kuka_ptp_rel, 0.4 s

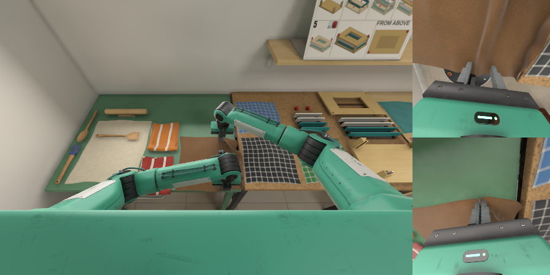R joints 53 19 -75 76 56 -83 54, 613 -79 794, 1 0 -100, 0 -100 0, 3. L joints 34 8 -79 102 35 -99 83, 355 -80 794, 0 0 -100, 1 -100 0, 44. Torso joints 726. Base. Head 0 55. Camera 126 -1 1506, 57 0 -82, 0 -100 0

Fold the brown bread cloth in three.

R: GRIP(4.7)
L: PTP_REL {A1 0.00, A2 0.22, A3 0.05, A4 0.27, A5 0.06, A6 -0.16, A7 -0.01}
L: GRIP(37.3)
